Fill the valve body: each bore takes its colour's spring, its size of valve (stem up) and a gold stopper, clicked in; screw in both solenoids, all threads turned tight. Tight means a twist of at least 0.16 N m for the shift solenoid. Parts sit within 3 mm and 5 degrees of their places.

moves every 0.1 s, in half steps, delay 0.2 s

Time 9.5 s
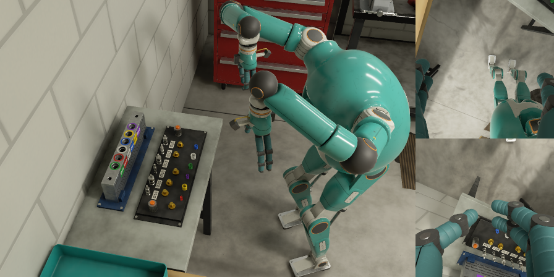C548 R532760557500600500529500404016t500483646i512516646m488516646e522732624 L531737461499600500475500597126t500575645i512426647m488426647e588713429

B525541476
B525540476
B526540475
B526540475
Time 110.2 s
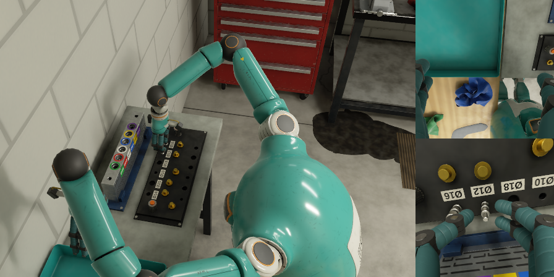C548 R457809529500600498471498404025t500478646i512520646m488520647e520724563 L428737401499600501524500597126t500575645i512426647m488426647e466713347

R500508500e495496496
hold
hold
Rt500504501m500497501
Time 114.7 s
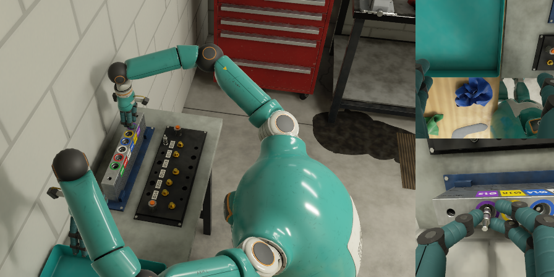C548 R430790541505600505482505402009t500490645i512520646m488512644e501724548 L428737401499600501524500597126t500575645i512426647m488426647e466713347

R500500500
hold
Rt500503499m500495498
Rt500501499m500498499
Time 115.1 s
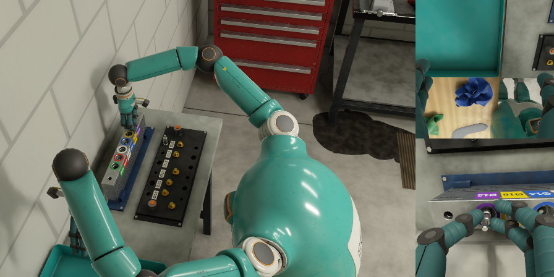C548 R430790541505600505482505402009t500490645i512520646m488512644e501724548 L428737401499600501524500597126t500575645i512426647m488426647e466713347

Rt500499500i500501500m500501500
Rt500498500i500503500m500502500
Rt500497500i500504500m500503500
Rt500497500i500502500m500503500
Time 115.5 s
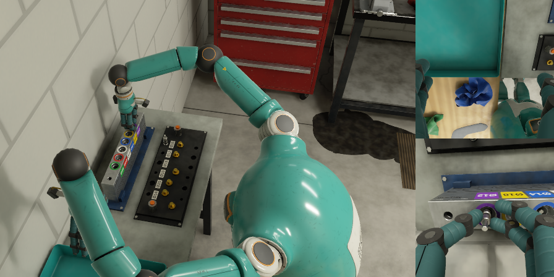C548 R430790541505600505482505402011t500489645i512521646m488513644e501724548 L428737401499600501524500597126t500575645i512426647m488426647e466713347

R500496500t500494500i500499500
R502480501t500494500i500496500m500502501
R509466500t500495500m500503502
R540478498497500501500e539478524
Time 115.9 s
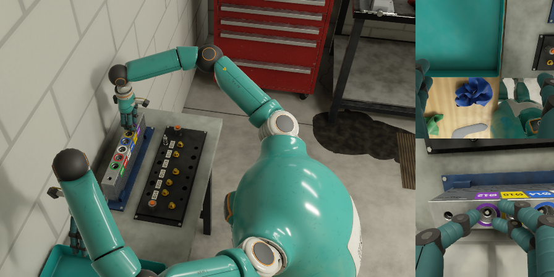C548 R431789541505600505482506402019t500483645i512522646m488516644e501723548 L428737401500600501524500597126t500575645i512426647m488426647e466713347

R576502502497500503500t500498500e570478549
R592524504496500505500e583490559
R591540504494500504500m500501500e580504556
R582552502495500502500e571514547
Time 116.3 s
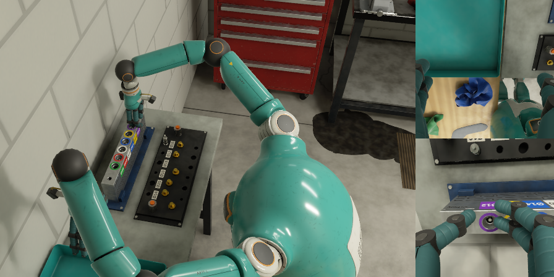C548 R441787541503600503482504402022t500480645i512520646m488519646e514720557 L428737401500600501524500597126t500575645i512426647m488426647e466713347

R572558502495500502500e560516538
R548558500495500502500
R522542499497500503500
R509528500497500501500
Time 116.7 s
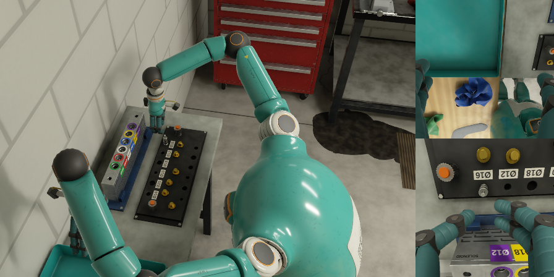C548 R458798541501600500482500402023t500479645i512519646m488519646e527723565 L428737401500600501524500597126t500575645i512426647m488426647e466713347

R500510500
hold
hold
R500514500
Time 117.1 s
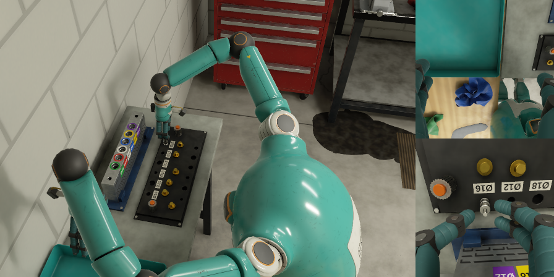C548 R460803541499600498482498402023t500479645i512519646m488520646e528724566 L428737401500600501524500597126t500575645i512426647m488426647e466713347

R502530501
R501538503
R499534502
R500520500
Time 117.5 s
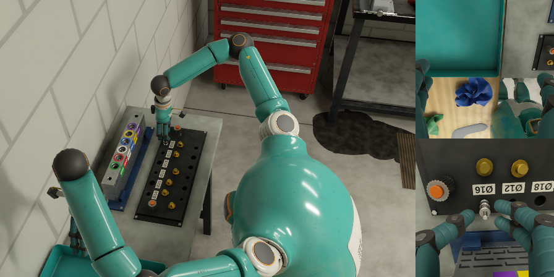C548 R460809541500600498482498402023t500479645i512519646m488520646e527726566 L428737401499600501524500597126t500575645i512426647m488426647e466713347

R500508500
hold
R500500500
Rt500503501m500497500
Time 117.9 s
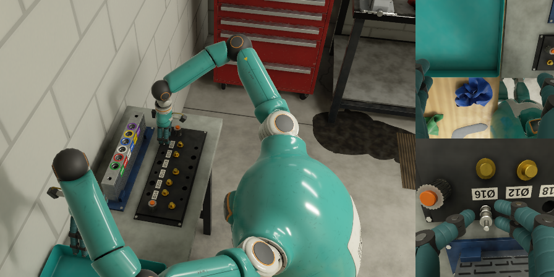C548 R460811541500600498482498402023t500479645i512519646m488520646e526727566 L428737401499600501524500597126t500575645i512426647m488426647e466713347

Rt500506500m500493498
Rt500506499
Rt500507498m500493497
Rt500507498m500494498
Rt500506499m500494498
